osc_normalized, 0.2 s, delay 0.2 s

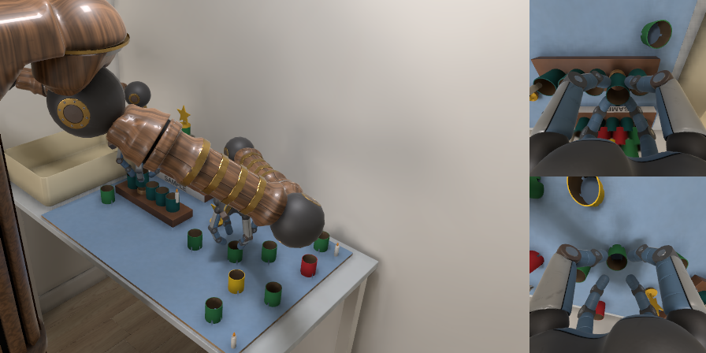R 558 -185 91, 0 0 -100, 37 93 0, 55, tips 0 -38 179, 37 0 179, 0 37 178, -38 0 178. L 576 258 116, 0 0 -100, -70 71 0, 41, tips 0 31 178, 30 0 178, 0 -30 178, -30 0 178. Base. Camera -380 -985 1021, 69 52 -50, 63 -77 7

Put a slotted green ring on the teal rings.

[0.001, -0.002, -0.018, 0.000, 0.000, 0.000, 0.44, 0.000, 0.000, 0.000, 0.000, 0.000, 0.000, 0.000, 0.000, 0.000, 0.000, 0.000, 0.000, 0.001, -0.002, -0.014, 0.000, 0.000, 0.000, 0.73, 0.000, 0.000, 0.000, 0.000, 0.000, 0.000, 0.000, 0.000, 0.000, 0.000, 0.000, 0.000, 0.000, 0.000, 0.000]
